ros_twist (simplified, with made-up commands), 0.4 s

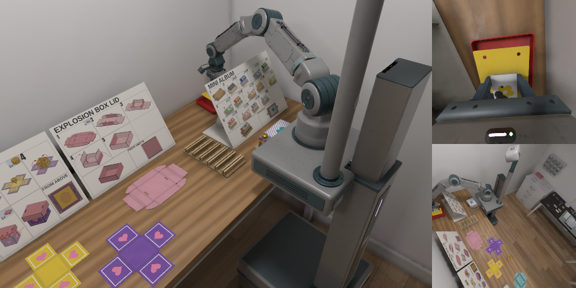R 697 -142 72, 0 0 -100, 100 -10 0, 55. Base. Camera -362 856 924, 57 -52 -63, -70 -71 -5

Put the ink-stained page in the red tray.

twist: {linear: {x: 0.005, y: 0.003, z: -0.028}, angular: {x: 0.00, y: 0.00, z: 0.02}}
gripper: {position: 0.050}
cmd_vel: {linear: {x: 0.000, y: 0.000}, angular: {z: 0.000}}
